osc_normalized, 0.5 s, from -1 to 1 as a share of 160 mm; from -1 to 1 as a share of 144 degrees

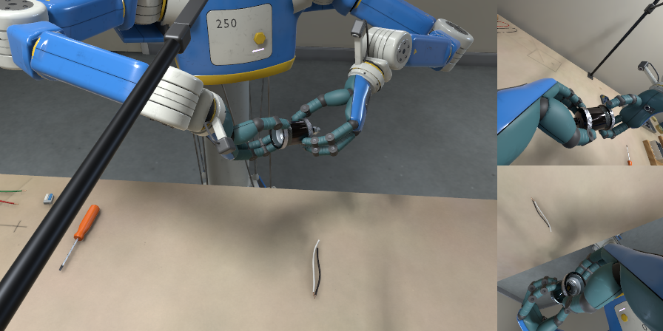R 533 -46 266, -15 97 -20, -30 -24 -92, 46, tips 16 16 125, 21 77 126, 4 76 125. L 526 11 258, -6 -94 -33, -96 -3 28, 38, tips 15 -19 124, 21 -72 125, 4 -73 125. Base. Camera 1058 -234 742, -69 19 -70, 27 96 0

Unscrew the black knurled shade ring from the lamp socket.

[0.002, -0.003, -0.001, 0.067, -0.423, 0.090, 0.42, 0.010, 0.154, -0.040, -0.006, -0.102, -0.025, 0.003, -0.037, -0.012, 0.006, -0.003, -0.010, -0.034, 0.199, -0.045, 0.51, 0.000, 0.000, 0.000, 0.000, 0.000, 0.000, 0.000, 0.000, 0.000, 0.000, 0.000, 0.000]
